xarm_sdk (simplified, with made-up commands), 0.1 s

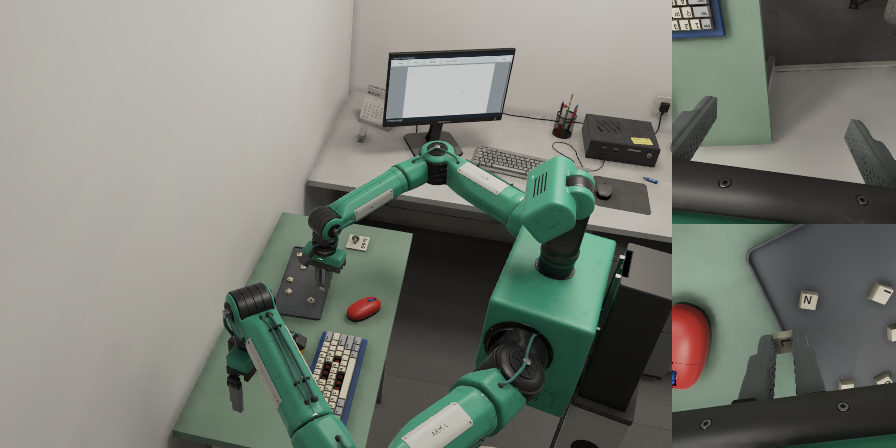R 628 -105 70, 0 0 -100, 100 4 0, 15. L 520 430 273, 0 0 -100, 0 100 0, 110. Base. Camera 34 1175 1317, 32 -74 -59, -90 -43 4
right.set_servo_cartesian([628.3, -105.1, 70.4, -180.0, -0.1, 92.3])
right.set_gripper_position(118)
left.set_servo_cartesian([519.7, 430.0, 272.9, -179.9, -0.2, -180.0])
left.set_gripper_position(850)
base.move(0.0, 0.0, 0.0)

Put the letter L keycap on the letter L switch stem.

right.set_servo_cartesian([590.5, -50.1, 70.3, -179.7, 0.0, 94.8])
right.set_gripper_position(0)
left.set_servo_cartesian([519.8, 429.9, 272.8, -179.9, -0.2, -180.0])
base.move(-0.1, -0.1, 0.0)
